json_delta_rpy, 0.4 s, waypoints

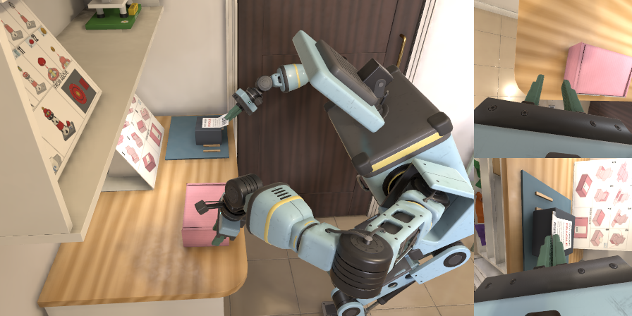R 520 -506 101, 75 35 -57, 52 23 82, 3. L 582 193 138, 33 -22 -92, -8 -98 20, 35. Base. Camera 572 924 915, -5 -81 -58, -100 6 0

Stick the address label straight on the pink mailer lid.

{"right": {"position": {"x": -1.9, "y": 0.0, "z": 1.2}, "rotation": {"roll": -0.7, "pitch": 0.9, "yaw": 0.4}, "grip": 0.00}, "left": {"position": {"x": 0.5, "y": -0.3, "z": -0.4}}, "base": {"forward": 0.1, "left": -0.1, "turn_left": 0.0}}
